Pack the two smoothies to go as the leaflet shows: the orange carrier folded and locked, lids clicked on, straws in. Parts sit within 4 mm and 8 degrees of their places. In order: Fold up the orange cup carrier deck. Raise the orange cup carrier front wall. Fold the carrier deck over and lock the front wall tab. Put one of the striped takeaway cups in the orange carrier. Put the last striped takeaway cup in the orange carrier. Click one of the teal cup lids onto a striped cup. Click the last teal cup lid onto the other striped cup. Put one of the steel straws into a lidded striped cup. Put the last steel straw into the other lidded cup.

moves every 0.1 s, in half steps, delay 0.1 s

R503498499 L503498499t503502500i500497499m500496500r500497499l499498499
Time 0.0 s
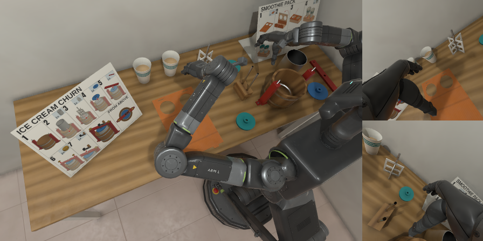C565 R607676420500600500453500588096t515488623i521606624m504606625r487607622l472604602e693652415 L529671373500600500548500412096t515512623i521394624m504394625r487393622l472396602e502657291

Lt517510496i502492497m500484496r498484493l497494496
Lt517509496m500483495l495496497
Lt517507496i501493497m500484494r498486493l495496497
Lt517503496i501493496m500489495r499492496l496496497
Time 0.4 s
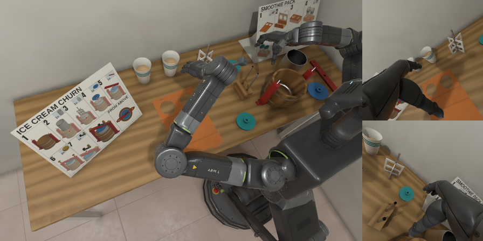C565 R607676420500600500453500588096t515488623i521606624m504606625r487607622l472604602e693652415 L529671373500600500548500412096t533521619i523387621m504376621r486377615l468393601e502657291

Lt516501496i500493496m500492497l498495497
Lt517500495i501494496m500494498l499495496
Lt516499495i500493496m500495498l499496496
Lt513499495m500496498l499496496
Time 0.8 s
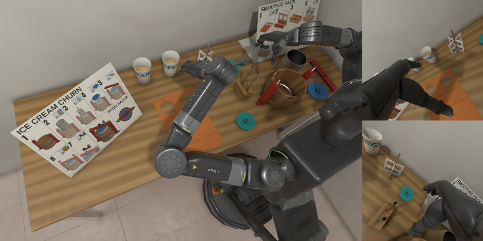C565 R607676421500600500453500588096t515488623i521606624m504606625r487607622l472604602e693652415 L529671373500600500548500412096t554522614i523383619m504367617r485372612l466388597e502657291

Lt513498495i500494496l498494494
Lt513498494i501494496l497492492
Lt511498495i501494496l497492492
Lt510498495i501494496l498495494
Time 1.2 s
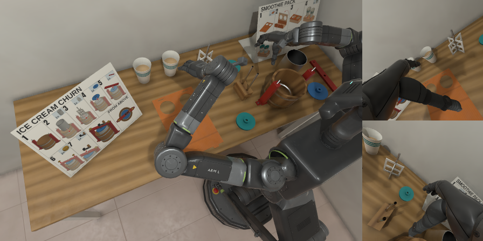C565 R607676421500600500453500588096t515488623i521606624m504606625r487607622l472604602e693652415 L529671373500600500548500412096t571520607i523379617m504364616r485372612l463379588e502657291

Lt510498494i501494495
Lt510498494i500494496
Lt510497493
L503496497t510497493
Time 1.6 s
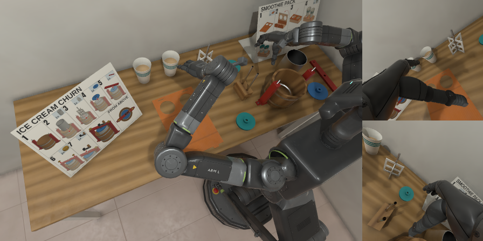C565 R607676420500600500453500588096t515488623i521606624m504606625r487607622l472604602e693652415 L529671373500600500548500412096t583517599i524373613m504364616r485372612l462377585e502657291

L503494497t511497491i500499499
Lt510497492
Lt511496489
Lt511495488
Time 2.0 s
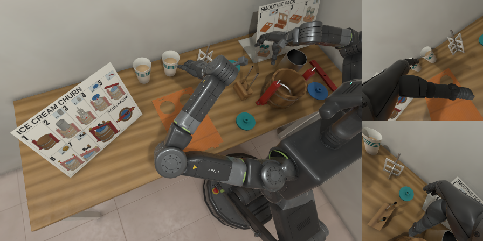C565 R607676420500600500453500588096t515488623i521606624m504606625r487607622l472604602e693652415 L529670373500600500548500412096t597513588i524372612m504364616r485372612l462377585e502657291

Lt511494487
Ri499500500m500491500r500498500 Lt509495489
Ri497500500m500470494r500475500l501490505 Lt507495490
Ri495500500m501447474r501445484l504460505 Lt507495489
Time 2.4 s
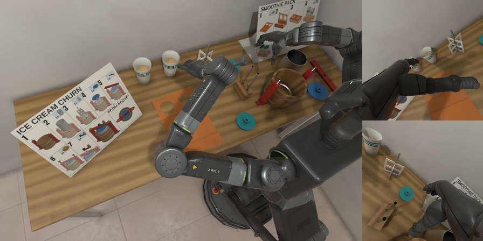C565 R607676420500600500453500588096t515488623i520606624m504594625r487599622l472602603e693652415 L529670373500600500548500412096t609506573i524372612m504364616r485372612l462377585e502657291

Ri495500500m502450453r502441459l507438483 Lt507494488
Rm502471457r502462446l506449456 Lt506495489
Rr501488462l503476456 Lt505494488
Rl500498474 Lt505494486
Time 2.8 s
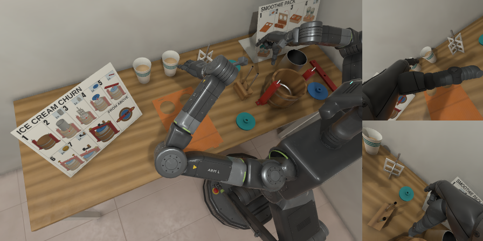C565 R607676420500600500453500588072t515488623i515605624m506544576r489540570l479538569e693652415 L529671373500600500548500412096t617499558i524372612m504364616r485372612l462377585e502657291

Rl500500494 Lt504494487
Rr501500499l501500498 Lt503496490
Rl501500498 Lt502496491 B498505502
Rl501500498 Lt502496492 B494514505
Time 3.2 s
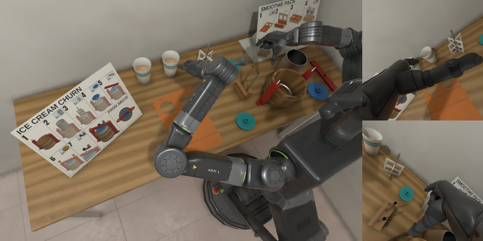C565 R607676420500600500452500588072t515488623i515605624m506544575r490540566l479538561e693652414 L529670373500600500548500412096t622493544i524372612m504364616r485372612l462377585e502657291

Rl500500499 Lt502496493 B489525509
Rl500501499 B485536513
B481545516
B478551518
